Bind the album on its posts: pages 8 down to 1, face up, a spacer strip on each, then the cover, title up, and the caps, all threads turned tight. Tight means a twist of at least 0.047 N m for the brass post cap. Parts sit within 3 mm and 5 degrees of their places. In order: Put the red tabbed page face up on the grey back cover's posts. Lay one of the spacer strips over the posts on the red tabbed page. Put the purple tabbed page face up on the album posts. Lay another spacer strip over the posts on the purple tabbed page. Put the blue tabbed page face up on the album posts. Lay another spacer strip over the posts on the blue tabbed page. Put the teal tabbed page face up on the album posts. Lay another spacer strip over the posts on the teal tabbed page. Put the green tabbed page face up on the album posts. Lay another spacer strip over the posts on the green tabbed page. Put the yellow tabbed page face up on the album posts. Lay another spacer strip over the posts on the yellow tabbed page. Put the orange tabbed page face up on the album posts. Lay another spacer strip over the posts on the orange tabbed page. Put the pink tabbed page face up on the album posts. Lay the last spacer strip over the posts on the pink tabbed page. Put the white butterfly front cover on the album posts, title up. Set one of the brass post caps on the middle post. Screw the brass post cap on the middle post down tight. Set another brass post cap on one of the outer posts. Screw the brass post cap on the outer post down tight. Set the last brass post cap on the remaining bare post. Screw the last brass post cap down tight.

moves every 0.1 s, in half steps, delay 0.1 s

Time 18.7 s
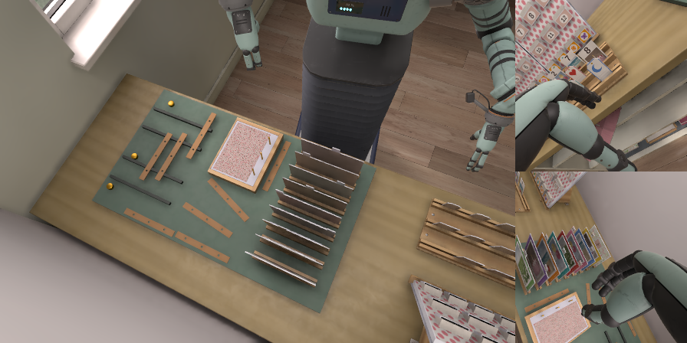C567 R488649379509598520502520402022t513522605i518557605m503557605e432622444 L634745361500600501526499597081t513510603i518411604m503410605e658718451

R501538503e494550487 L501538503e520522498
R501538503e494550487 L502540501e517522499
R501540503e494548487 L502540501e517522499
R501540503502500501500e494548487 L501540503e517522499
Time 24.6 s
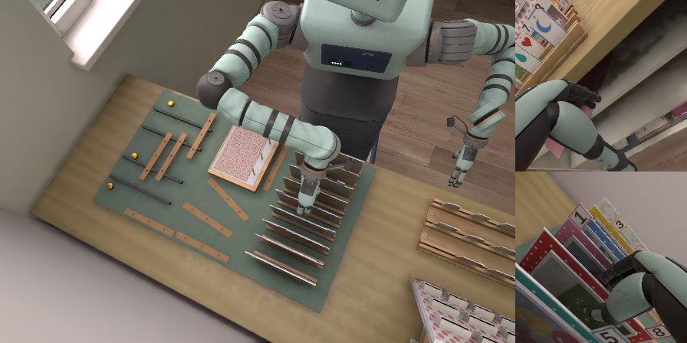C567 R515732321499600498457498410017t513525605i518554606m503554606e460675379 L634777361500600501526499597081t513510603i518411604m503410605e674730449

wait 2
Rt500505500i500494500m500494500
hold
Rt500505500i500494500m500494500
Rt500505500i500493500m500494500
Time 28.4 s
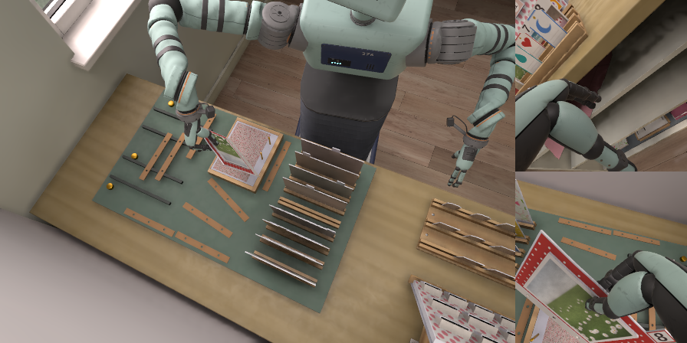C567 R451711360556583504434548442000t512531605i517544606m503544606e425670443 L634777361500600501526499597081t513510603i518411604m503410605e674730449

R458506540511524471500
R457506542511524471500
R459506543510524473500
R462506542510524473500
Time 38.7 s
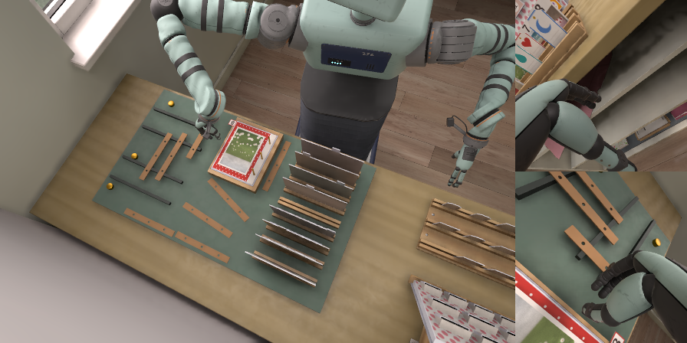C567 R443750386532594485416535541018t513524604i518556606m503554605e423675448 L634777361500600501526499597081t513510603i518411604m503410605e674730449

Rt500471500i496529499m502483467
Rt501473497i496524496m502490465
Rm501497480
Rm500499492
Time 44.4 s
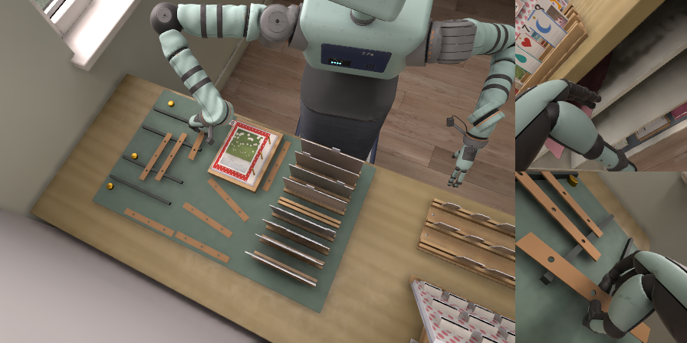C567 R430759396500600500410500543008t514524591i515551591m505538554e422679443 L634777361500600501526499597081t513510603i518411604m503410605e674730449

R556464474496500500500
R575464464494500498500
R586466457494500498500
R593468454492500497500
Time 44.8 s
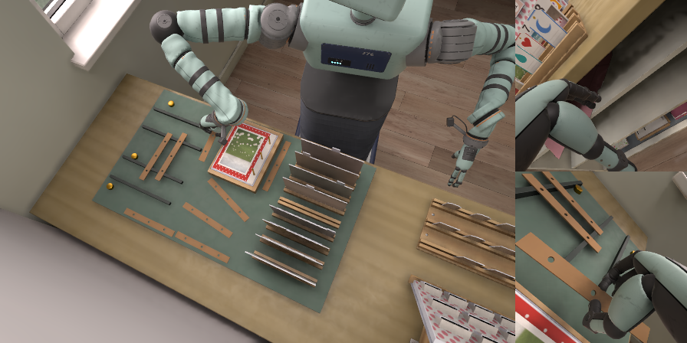C567 R444752389501600496410503543008t514524591i515551591m505538554e422680436 L634777361500600501526499597081t513510603i518411604m503410605e674730449

R595470454492500497500e524502402
R595470454492500497500e532488400
R592472456492500497500e541480405
R585474459495502497500e548480412
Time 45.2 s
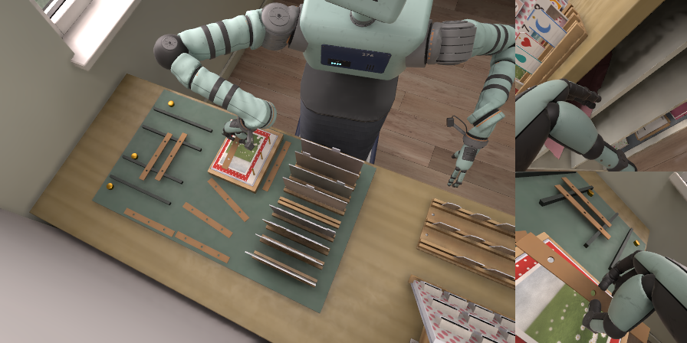C567 R465746378502599490410506543008t514524591i515551591m505538554e427680415 L634777361500600501526499597081t513510603i518411604m503410605e674731449

R570482468495502497500e540488433
R549492479e530502453
R526500488
R510502495
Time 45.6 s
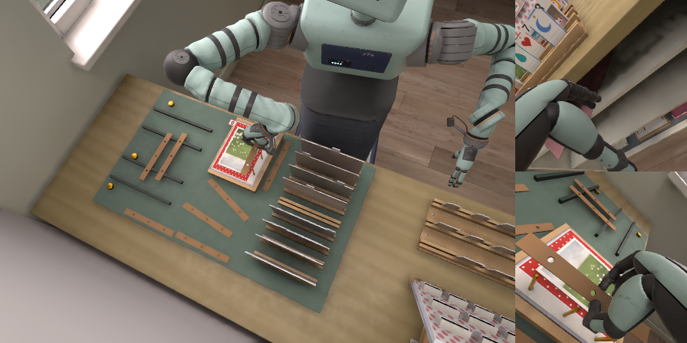C567 R478743372503599487410508543008t514524591i515551591m505538554e437677399 L634777361500600501526499597081t513510603i518411604m503410605e674730449

R503500499498498499500
hold
R501498503498500499500t501504498i500498500
hold
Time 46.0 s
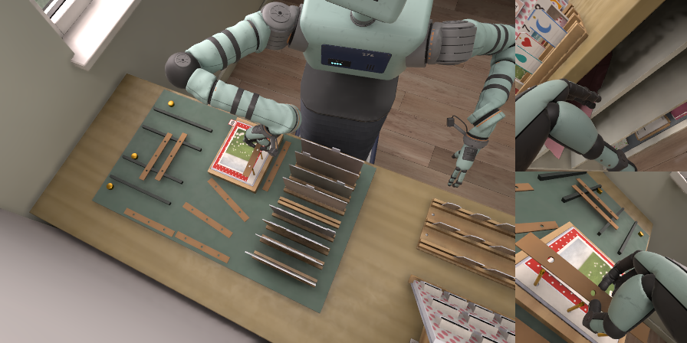C567 R479744371504599487410509542008t514524591i515551591m505538554e438678398 L634777361500600501526499597081t513510603i518411604m503410605e674730449

R499498502
hold
hold
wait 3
R496498502499502497500
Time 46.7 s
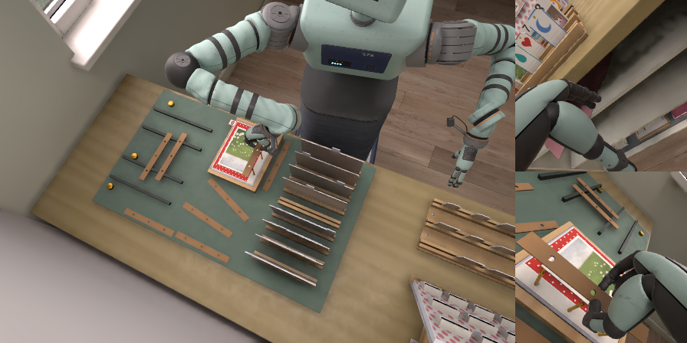C567 R479744371504599486410509543008t515524591i515551592m505538554e437678398 L634777361500600501526499597081t513510603i518411604m503410605e674730449

R492498505496502491500
R490498508495502482500
R490498508494504480500
R491498506495504482500
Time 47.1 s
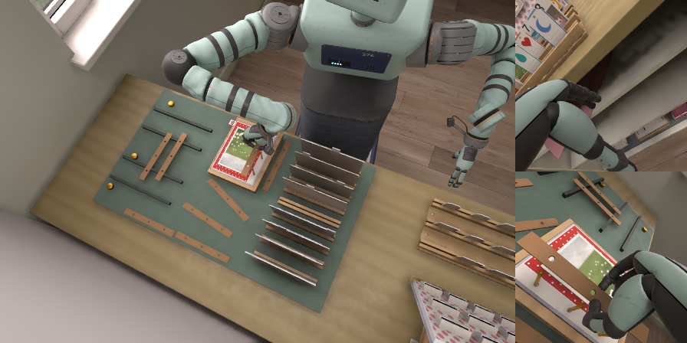C567 R478744372511598484412517544008t515524591i515551592m505538554e434679403 L634777361500600501526499597081t513510603i518411604m503410605e674730449

R494498506496502488500
hold
R499498502501500498500
hold
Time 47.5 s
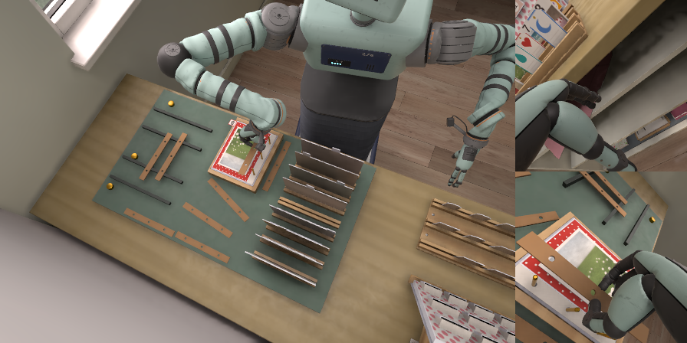C567 R477744372519596481414526545008t515524591i515551592m505538554e430681409 L634777361500600501526499597081t513510603i518411604m503410605e674730449

hold
R504498500
R508500498
R512504496
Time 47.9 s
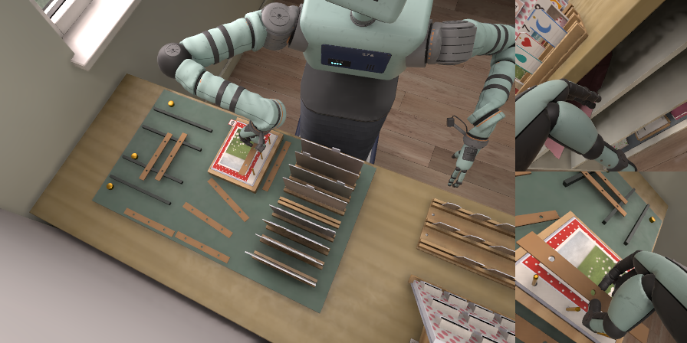C567 R477744372520596482414526545008t515524591i515551592m505538554e430681408 L634777361500600501526499597081t513510603i518411604m503410605e674730449

R518508495
R518508495498500499500
R512506496
R506506499
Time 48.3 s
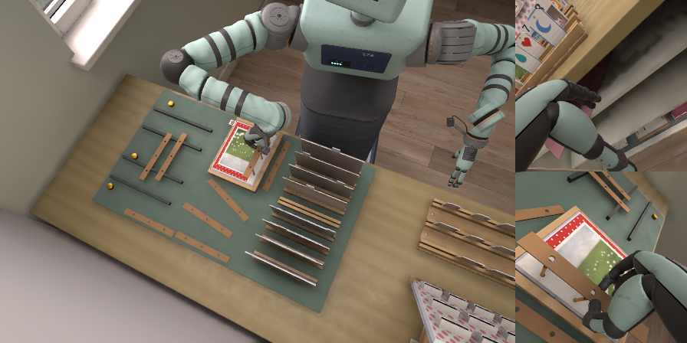C567 R481746371520596482414526545008t515524591i515551592m505538554e432683404 L634777361500600501526499597081t513510603i518411604m503410605e674730449

R502506501
R502504501
R501502503
R501502503
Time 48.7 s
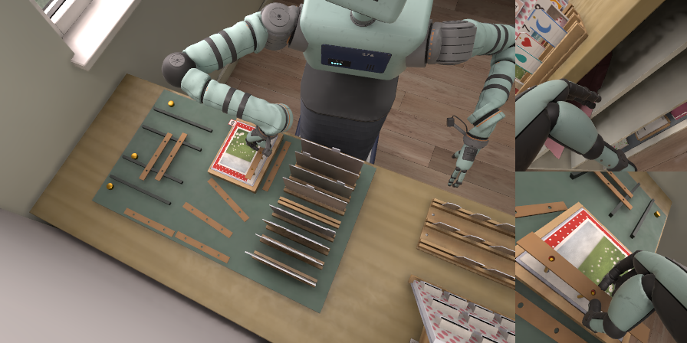C567 R482747370520596481415526545008t515524591i515551592m505538554e433684403 L634777361500600501526499597081t513510603i518411604m503410605e674730449

hold
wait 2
R499498502
R499500502
R500504500
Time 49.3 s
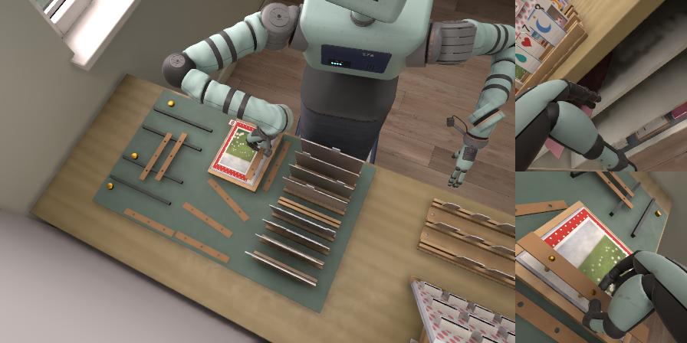C567 R482748370520596481415527545008t515524591i515551592m505538554e433685403 L634777361500600501526499597081t513510603i518411604m503410605e674730449

R500508500
R499506502
R499502502
R501500503
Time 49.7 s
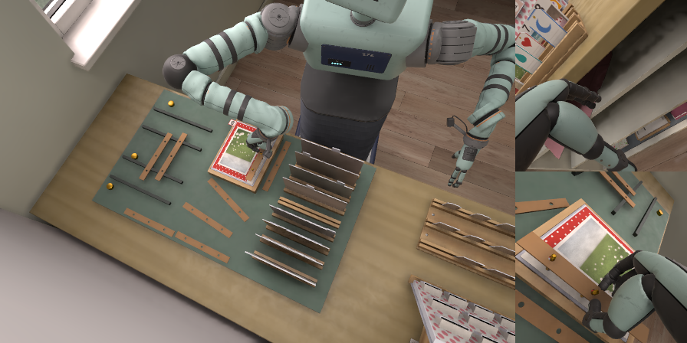C567 R482750370520596482414527545008t515524591i515551592m505538554e433686403 L634777361500600501526499597081t513510603i518411604m503410605e674730449

hold
hold
hold
R499498502
R499502502
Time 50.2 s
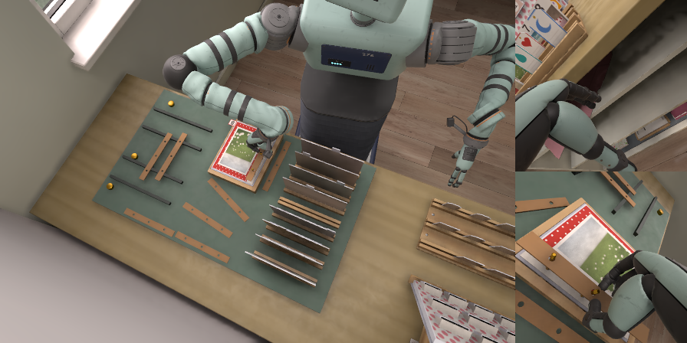C567 R482750370520596481414527545008t515524591i515551592m505538554e433686403 L634777361500600501526499597081t513510603i518411604m503410605e674730449

R499510502
R499516502500502500500
R501520503
R501520503
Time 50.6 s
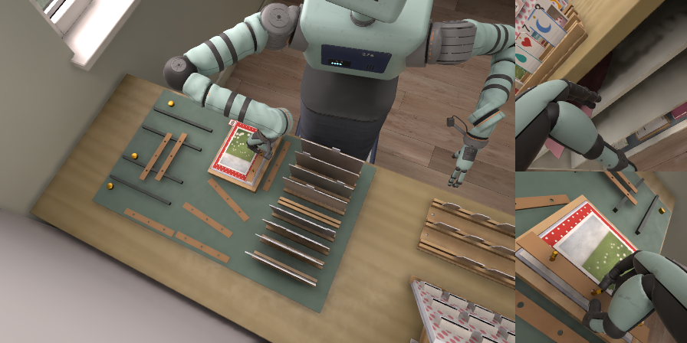C567 R482753370520596481415526545008t515524591i515551592m505538554e433687402 L634777361500600501526499597081t513510603i518411604m503410605e674730449

R499516502
R499508502
R501502503
hold
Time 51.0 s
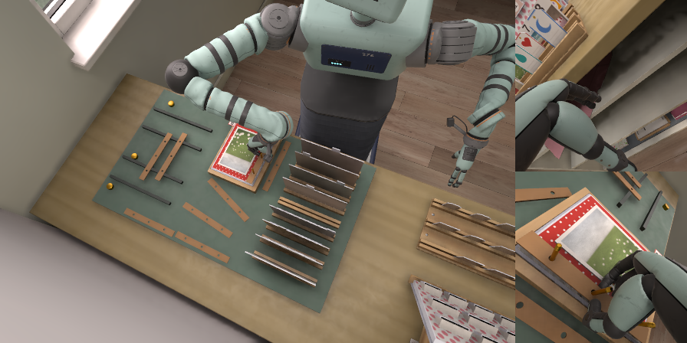C567 R482756370520596481415526545007t515524591i515551592m505538554e433690402 L634777361500600501526499597081t513510603i518411604m503410605e674730449

hold
R499498502
hold
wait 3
Rt500501499i500499500
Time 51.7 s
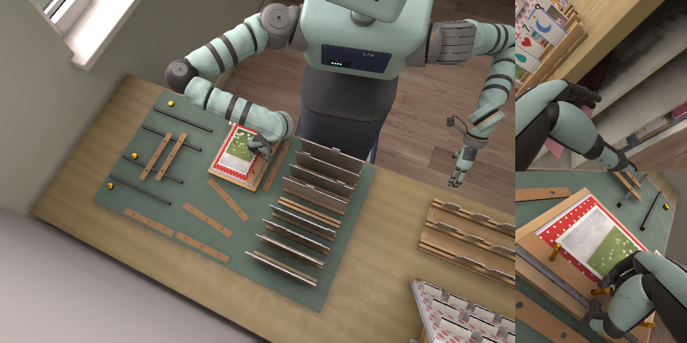C567 R482757370520596481415526545007t515524591i515551591m505538554e433690402 L634777361500600501526499597081t513510603i518411604m503410605e674730449

R502500501t500499500i500501500
hold
Rt500498500i500502500
R499500502t500497500i500503500
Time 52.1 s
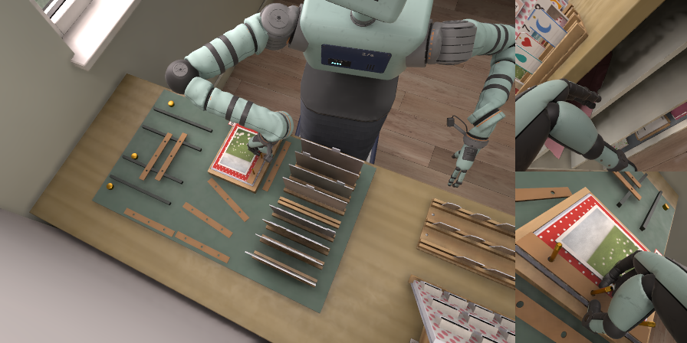C567 R482757370520596481415526545009t514523591i515552591m505538554e433690401 L634777361500600501526499597081t513510603i518411604m503410605e674730449

Rt499495500i499506500
Ri498509501m500499504
Ri498510501m500499506
Rt500500499i498509501m500499506
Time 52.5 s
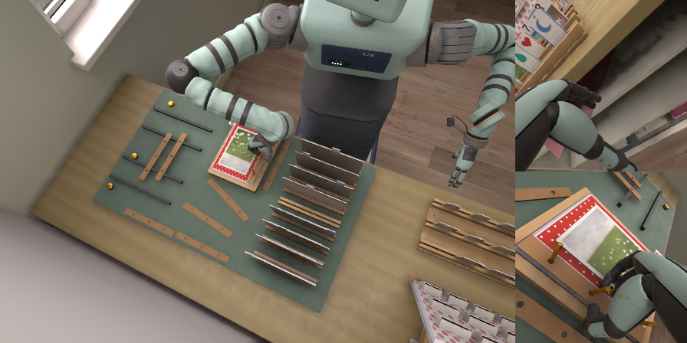C567 R482757370520596481415526545015t514519591i514556591m505537556e433690401 L634777361500600501526499597081t513510603i518411604m503410605e674730449

Ri499507501m500500504
Rt500501500i499506501m500500503
hold
R498494503
R498486503i499505502
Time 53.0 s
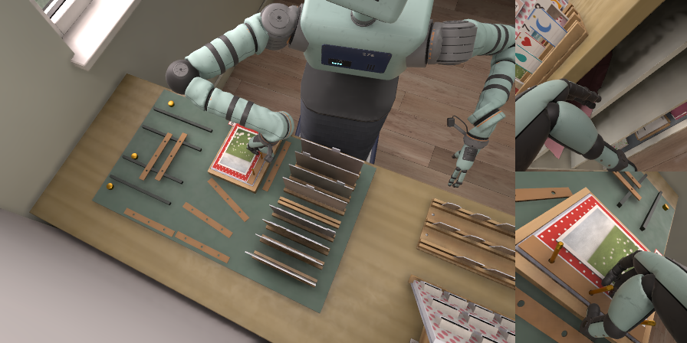C567 R482756370520596482415526545017t514519591i514560590m505536562e433690401 L634777361500600501526499597081t513510603i518411604m503410605e674730449

R498470503
R497452505
R498444503i499501501
R499444502i500497500
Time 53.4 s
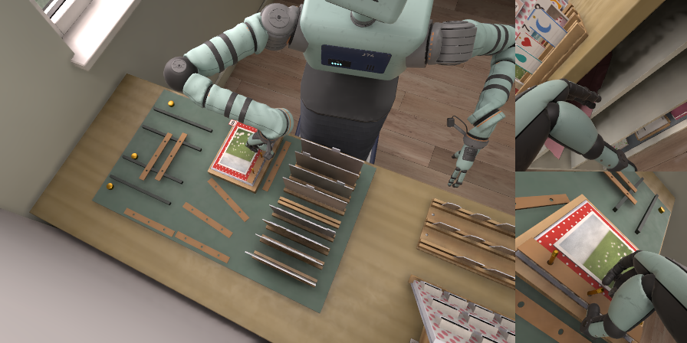C567 R482751370520596481415526545018t514519591i513564592m505536562e433686402 L634777361500600501526499597081t513510603i518411604m503410605e674730449

R500456500i500496499
R500472500
R499484502i500498499
hold
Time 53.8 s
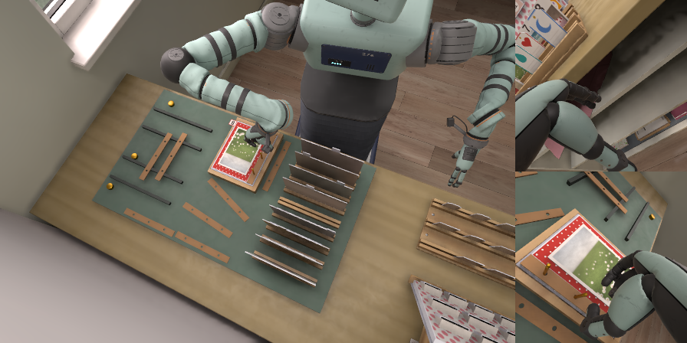C567 R482742370520596481415526545017t514519591i514561592m505536562e433680404 L634777361500600501526499597081t513510603i518411604m503410605e674730449

Ri500499500
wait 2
Rt500498502i500502503m500500502
Rt501492509i500510510m499502515
Rt501481513i501521513m498519534
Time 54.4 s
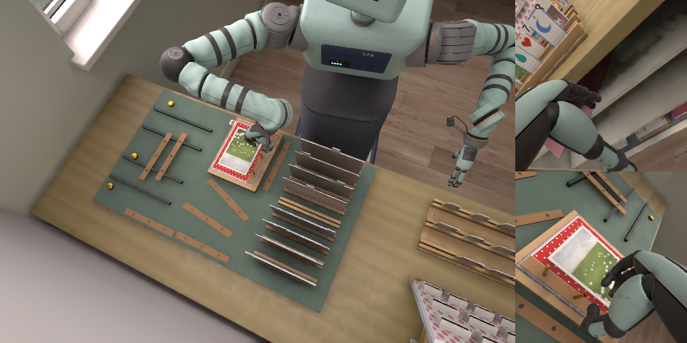C567 R482741370520596481415526545018t514519592i514561594m505536564e433680404 L634777361500600501526499597081t513510603i518411604m503410605e674730449

Rt500475510i502524509m499538538
Rt499479504i504518502m499546527
Rm500537510
Rt499494499m500521501
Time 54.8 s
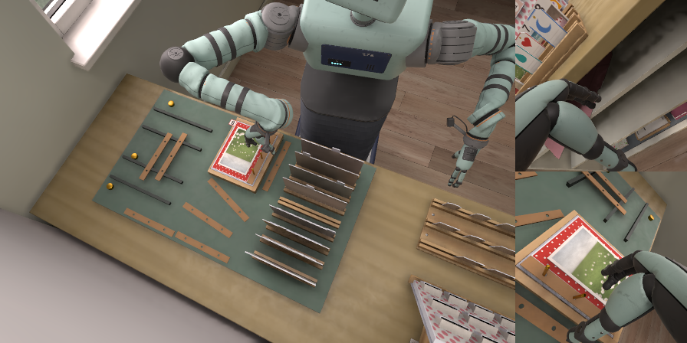C567 R482741370520596481415526545076t514493604i516588605m503576606e433680404 L634777361500600501526499597081t513510603i518411604m503410605e674730449

hold
hold
hold
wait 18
R504494500500496500500t500507501i500498500m500497500
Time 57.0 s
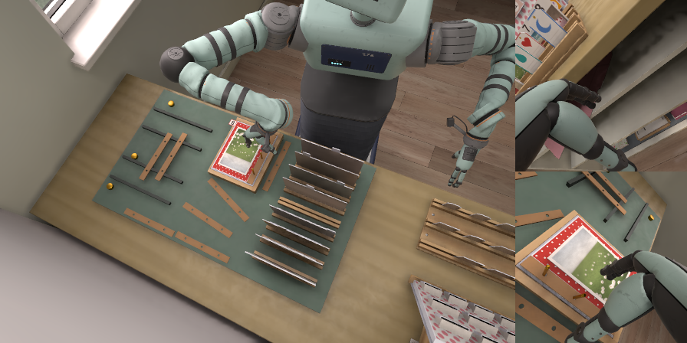C567 R482741370520596481415526545081t513489603i517586605m503589605e433680404 L634777361500600501526499597081t513510603i518411604m503410605e674730449

R508490498499490502500t500513501i500493500m500491500
R513482494500482504500t500515501i500490500m500488500
R519474493500474507500t500513500m500488500
R524470492500466507500t500512500i501492499m500488500
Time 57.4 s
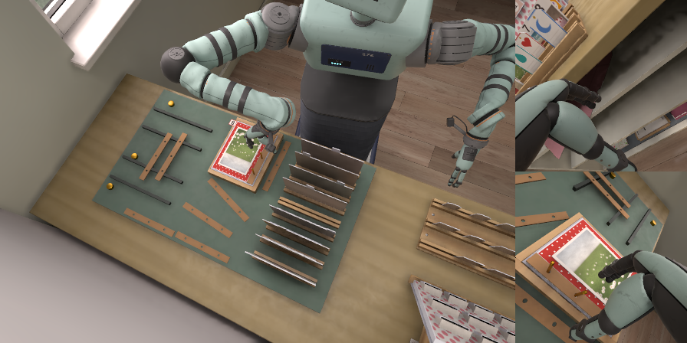C567 R483739369520596483411525539067t513501605i517579606m504582605e434678402 L634777361500600501526499597081t513510603i518411604m503410605e674730449

R528468489498462506500t500514500i501490500m500488500
R528466489498462506500t500514500i500488500m500488500
R526464488500464507500i500488500m500488500
R527464487500464507500t500503500i500489500m500490500
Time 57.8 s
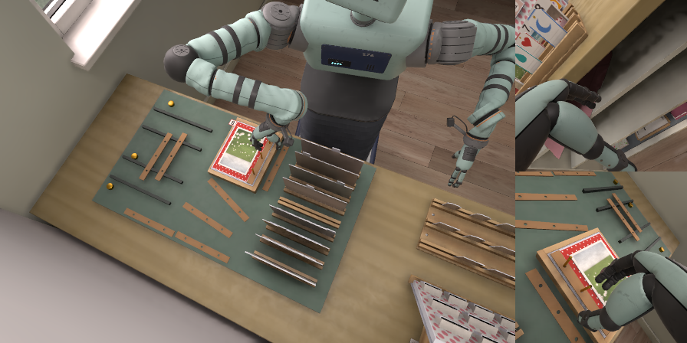C567 R489733367519597488403520513038t513516605i518567606m504567605e439671398 L634777361500600501526499597081t513510603i518411604m503410605e674730449

R529466488498462506500t500502500i500494500m500495500
R528466489497462508500i500499500m500500499
R528466489497462508500t500506499i500497499m500499500
R528466489500462507500t499500500i500499500m500500501
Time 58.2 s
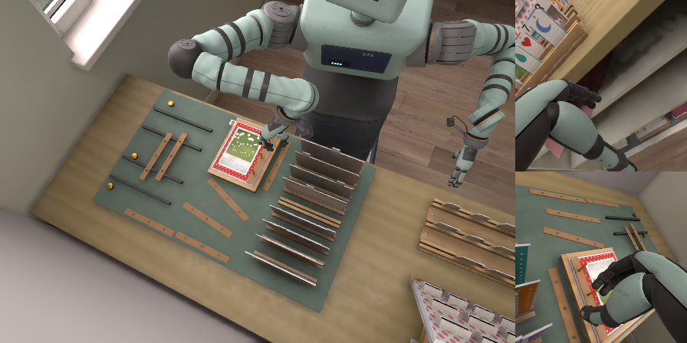C567 R495726364515598492402514485025t513521605i518558606m504558605e445664395 L634777361500600501526499597081t513510603i518411604m503410605e674730449

R526466488500462507500t500503499i500496499m500498500
R529468488498462506500t500499500i500500501m500498500
R532470487498462506500i500501500
R536474485498464506500
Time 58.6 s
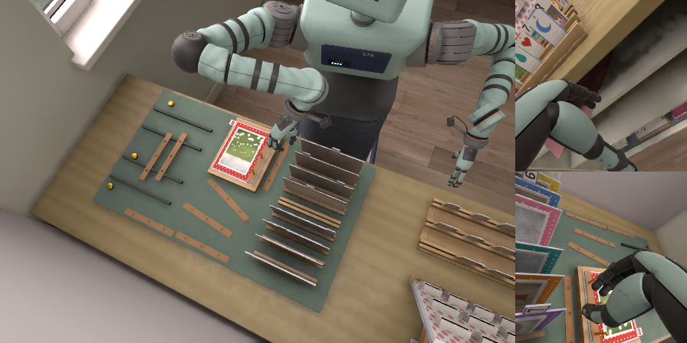C567 R502719361511599496410509457020t513524604i518555605m504557605e449658394 L634777361500600501526499597081t513510603i518411604m503410605e674730449

R541480483500464507500
R549488479500462507500e530500474
R554492478498462506500
R555494476498462506500
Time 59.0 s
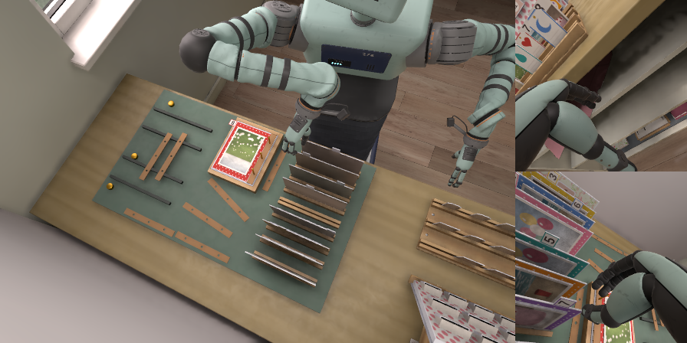C567 R511715357506600499426504433021t513523604i518557605m504556605e455655391 L634777361500600501526499597081t513510603i518411604m503410605e674730449

R554494478497462508500
R551496480498466506500
R541496483498472503500
R529496488498480503500
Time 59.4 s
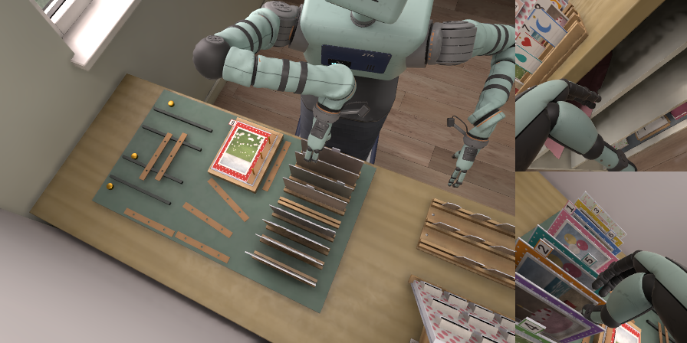C567 R523714351501600499447500415021t513523604i518557605m504556605e464654386 L634777361500600501526499597081t513510603i518411604m503410605e674730449

R516496493499486502500
R507496500
hold
hold
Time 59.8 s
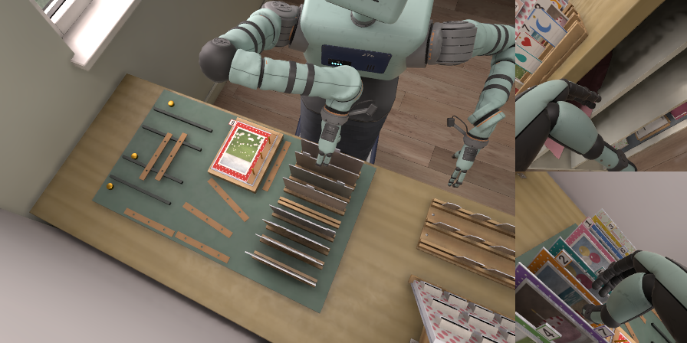C567 R528714349499600499457498410021t513523604i518557605m504556605e466654384 L634777361500600501526499597081t513510603i518411604m503410605e674730449

R499506502t500501500i500498500m500498500
R500514504t500502500m500499500
R501526506t500506499i500496499m500498499
R501536506t500499500i499500500m500499500
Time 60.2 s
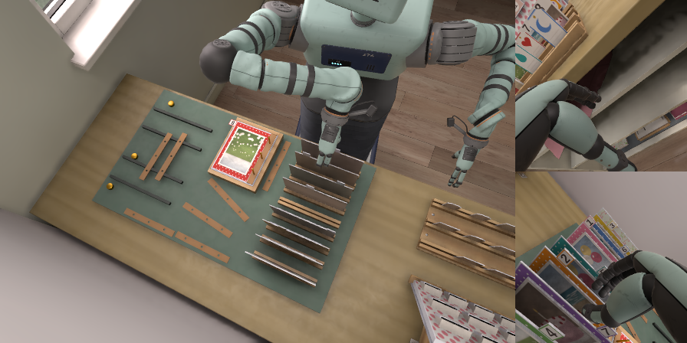C567 R528716349499600498457498410019t513523604i518556605m504555605e467655383 L634777361500600501526499597081t513510603i518411604m503410605e674730449

R501542506t500502500i500498500m500498500
R500542507t500499501i500500501m500500501
R502538508t500502500i500499500m500499500
R500534507t500499500m500501500
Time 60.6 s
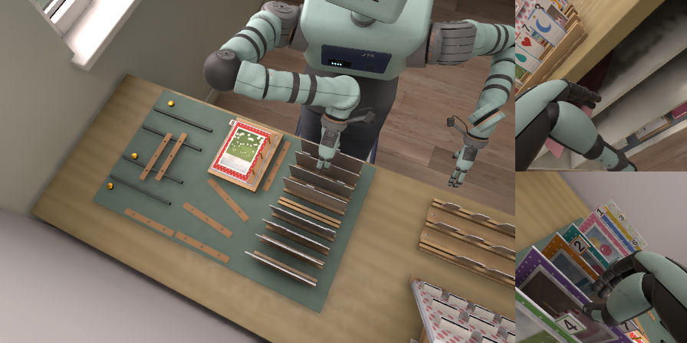C567 R529725350499600498457498410016t513525604i518554605m504554605e468660380 L634777361500600501526499597081t513510603i518411604m503410605e674730449

R501522506t500499500
R500512504i500501500
hold
hold
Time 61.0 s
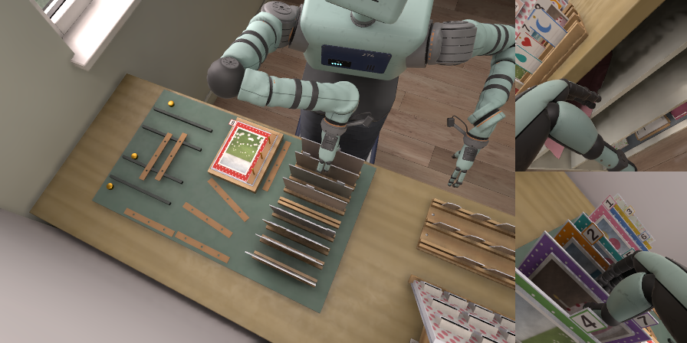C567 R529731351499600498457498410017t513525604i517554605m504555605e469663378 L634777361500600501526499597081t513510603i518411604m503410605e674730449

Rm500499500
R499498502
hold
Rt500503500i500497500m500497500
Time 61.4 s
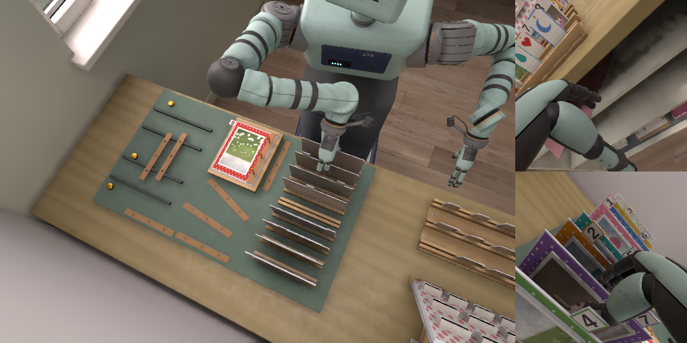C567 R529731351499600498457498410017t513525604i517554605m504554605e469663378 L634777361500600501526499597081t513510603i518411604m503410605e674730449

Rt500504500i500496500m500495500
Rt500504500i500496500m500495500
Rt500504500i500495500m500495500
Rt500504500i500495500m500495500
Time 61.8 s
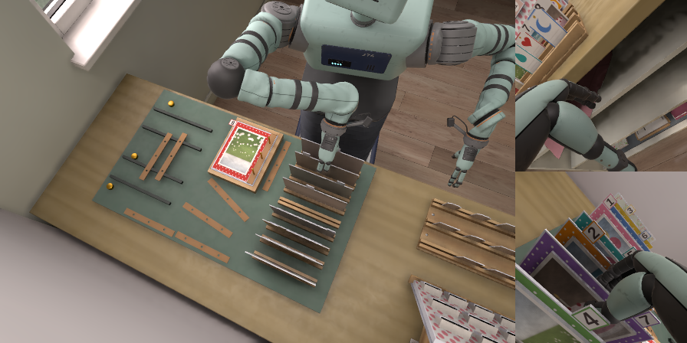C567 R529731351499600498457498410010t513528604i517551605m504550605e469663378 L634777361500600501526499597081t513510603i518411604m503410605e674730449

Rt500504500i500495500m500495500
Rt500504500i500495500m500495500
Rt500499500i500495500m500500499
Rt500504499i500498499m500498499
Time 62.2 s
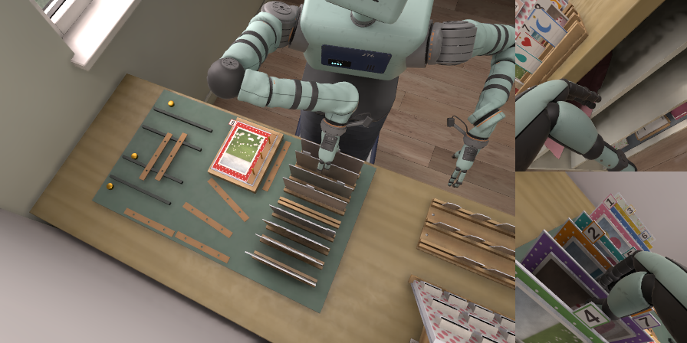C567 R529731351499600498457498410002t513531605i517546606m504545606e469663378 L634777361500600501526499597081t513510603i518411604m503410605e674730449

Rt501509497i500496498m500497498
Rt501514495i500495497m500496498
Rt501512495
Rt501512496i499493497m500495498
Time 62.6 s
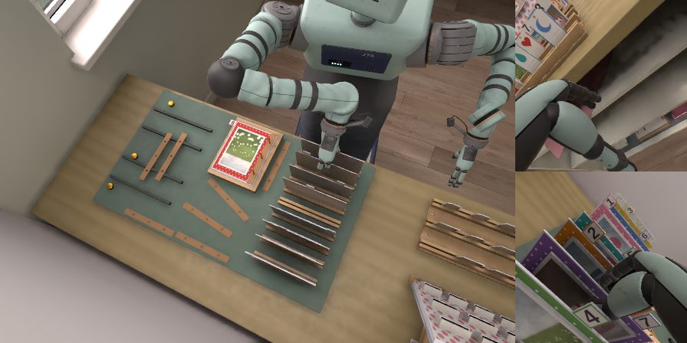C567 R529731351499600498457498410001t513531604i518545605m503545605e469663378 L634777361500600501526499597081t513510603i518411604m503410605e674730449

hold
hold
R499496502
R499492502
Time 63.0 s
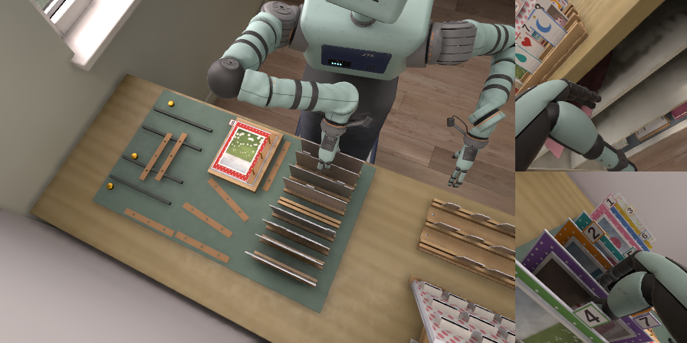C567 R529731351499600498457498410000t513532604i517545605m503545605e469663378 L634777361500600501526499597081t513510603i518411604m503410605e674730449

R496486502
R492476502
R485466505501500498500e479490515
R470456510504500498500e462488526
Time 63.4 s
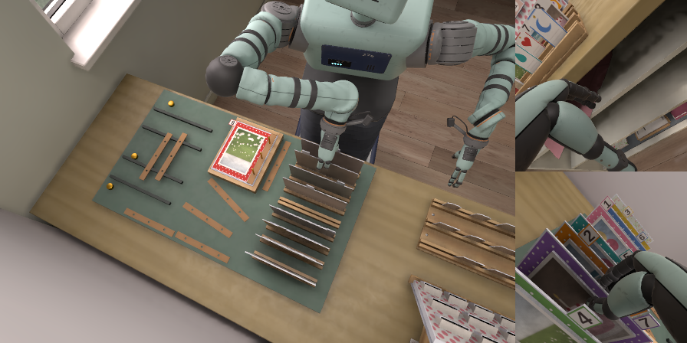C567 R528729350499600498457498410000t513532604i517545605m503545606e468662379 L634777361500600501526499597081t513510603i518411604m503410605e674730449

R453452515e448484538
R435450521504500498500
R420448525507500497500
R410450531509500496500
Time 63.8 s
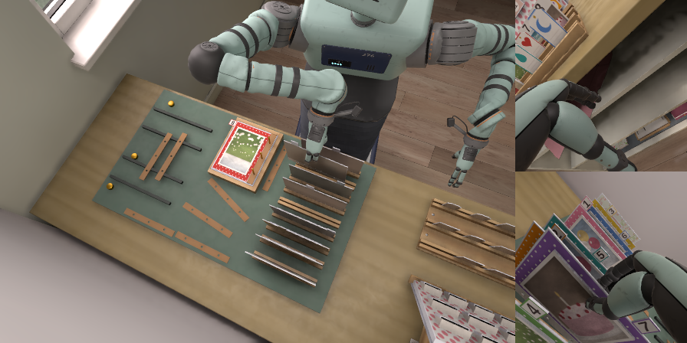C567 R519719353501600501457501410000t513532604i517545605m503545605e457658388 L634777361500600501526499597081t513510603i518411604m503410605e674730449

R404452532509502496500
R406454533509502496500
R410458531509504494500
R416468528509508489500
